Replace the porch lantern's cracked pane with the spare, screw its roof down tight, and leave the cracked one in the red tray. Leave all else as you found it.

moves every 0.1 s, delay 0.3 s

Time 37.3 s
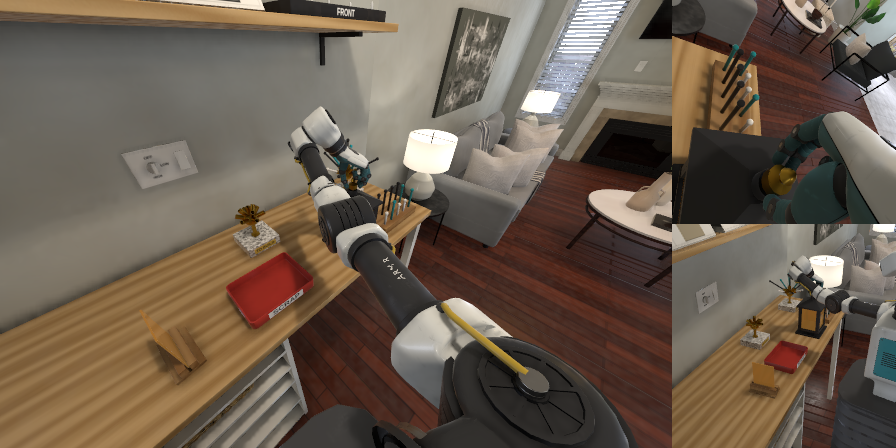C539 R516590413500600500597500526026t515527624i524568625m506567625r490540566l478539559e506567331 E463538

Rt502518494i499494498m500494497r500500497l501501497
Rt502516495i499493498r500500497
R500498498500497500500t501513497m500494499r500500497l501501498
R500498498500486500500t501512497m500494499r500500497l501501498
R500498498500475500500l500500498
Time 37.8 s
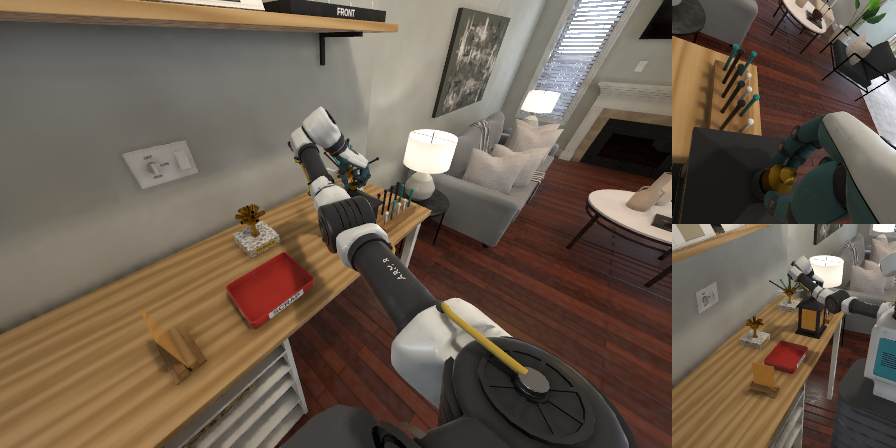C539 R516590413500600500597500526022t515529624i524567625m506566624r490540563l479540556e507567331 E463538

R500498498500468500500m500494498r500500497l500500498
R500498498500461500500
R500498498500453501500r500501497l500501498
R500498498500447501500
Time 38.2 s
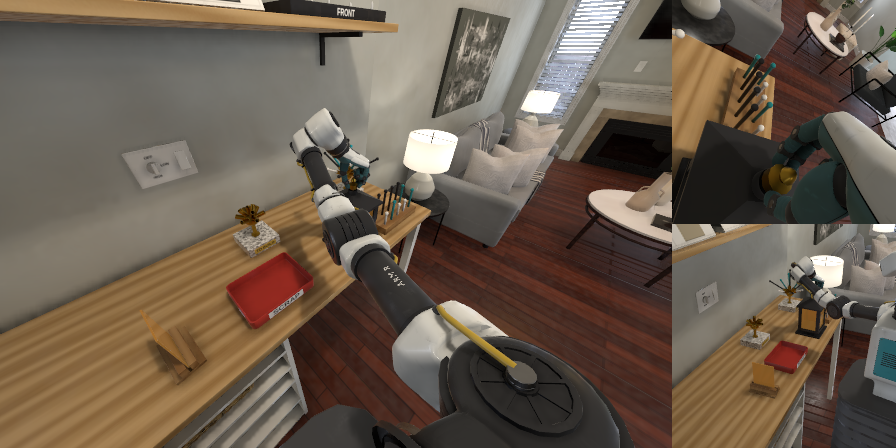C539 R516590413500600500588500547022t516529624i523567625m506565625r490540561l479540554e509574330 E463538

R500498499500445500500
R499498499501446500500t500515496m500494498r500501498l500501499
R499498498500446500500t500517495i499492498m500493497
R499498498500446500500t500519494i499491498m500492497r500501499
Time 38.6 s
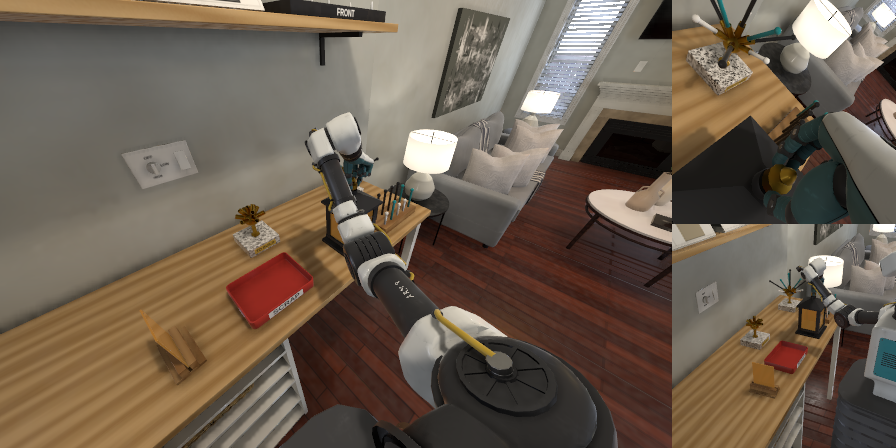C539 R516590413500600500541500591022t516529624i523567625m506565625r490541558l478541552e519588328 E463538

R499498498500445501500r500502499
R499498498500446501500
R499498498500447501500
R498498498500453501500
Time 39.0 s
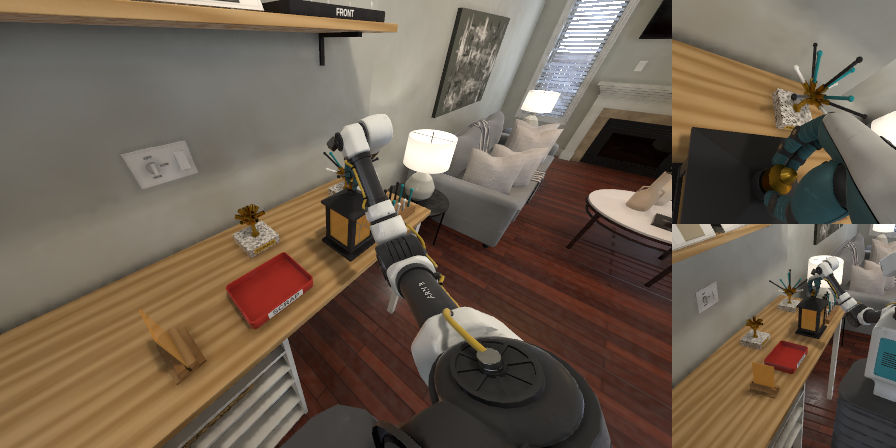C539 R516590413501600500458500591022t515529624i524566625m506565625r490542556l478542551e540589329 E463538

R498498498500461501500
R498498498500467500500
R498498497500474500500
R498498497500485500500
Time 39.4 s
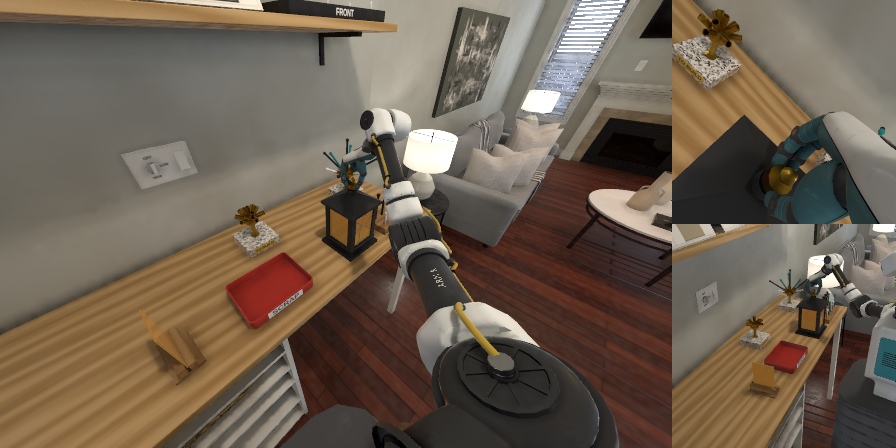C539 R516590413500600500415500552022t515529624i524566625m506565625r490543556l478542551e542580332 E463538

hold
hold
hold
R498498497500503500500t501511497i500496499m500496498
